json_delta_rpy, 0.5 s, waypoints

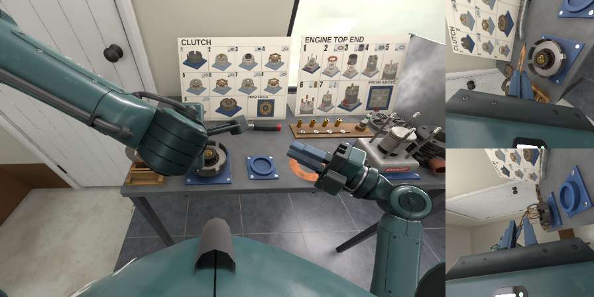R 390 -182 136, 64 77 1, 0 1 -100, 16. L 416 49 171, 79 0 -62, -62 1 -79, 3. Base. Camera 110 -3 435, 70 -2 -72, -3 -100 0

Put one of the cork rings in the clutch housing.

{"right": {"position": {"x": -0.1, "y": 0.2, "z": -0.2}, "rotation": {"roll": 0.0, "pitch": -0.5, "yaw": -0.1}}, "left": {"position": {"x": -13.3, "y": -19.2, "z": -61.6}, "rotation": {"roll": -0.9, "pitch": -21.7, "yaw": 0.0}, "grip": 0.00}, "base": {"forward": 0.9, "left": 0.7, "turn_left": 0.0}}
